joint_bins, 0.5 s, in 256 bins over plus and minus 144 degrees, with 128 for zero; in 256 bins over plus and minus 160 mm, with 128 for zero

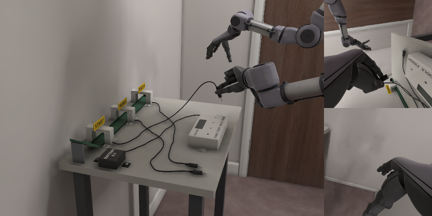R joints 17 -8 85 -8 -65 1, 584 -216 134, 0 0 -100, 100 0 0, 96, tips 15 -12 123, 26 105 124, 5 106 125, -16 106 122, -40 102 103. L joints -40 26 107 -66 23 9, 334 262 150, 86 10 -50, -14 99 -4, 6, tips 14 -35 125, 21 -57 126, 5 -55 125, -12 -43 56, -28 -40 51. Torso joints 636. Base. Camera -185 1342 556, 54 -76 -37, -81 -58 0

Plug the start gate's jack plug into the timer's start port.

128 128 128 128 128 128 255 128 128 128 128 128 128 128 128 128 128 128 128 128 128 128 125 130 120 162 141 86 0 128 128 128 128 128 128 128 128 128 128 128 128 128 128 128 128 128 128 128
